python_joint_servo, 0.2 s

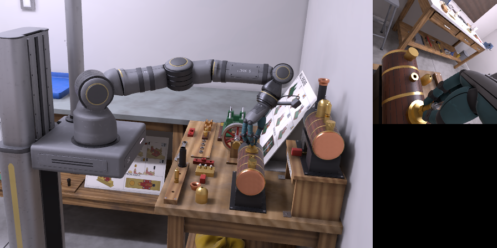R joints -30 79 -76 35 43 116 127, 541 29 156, 0 0 -100, -75 -66 0, 4, tips 11 30 104, 20 46 105, 6 48 106. Torso joints 584. Base. Camera 505 -1173 636, -13 93 -34, 99 15 4
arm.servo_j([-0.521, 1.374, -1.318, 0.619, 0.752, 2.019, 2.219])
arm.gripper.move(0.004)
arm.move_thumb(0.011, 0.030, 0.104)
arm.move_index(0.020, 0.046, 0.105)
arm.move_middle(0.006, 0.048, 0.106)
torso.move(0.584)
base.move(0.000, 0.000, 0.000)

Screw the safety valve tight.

arm.servo_j([-0.505, 1.363, -1.276, 0.599, 0.721, 2.022, 2.241])
arm.gripper.move(0.000)
arm.move_thumb(0.016, 0.045, 0.099)
arm.move_index(0.019, 0.040, 0.103)
arm.move_middle(0.005, 0.039, 0.101)
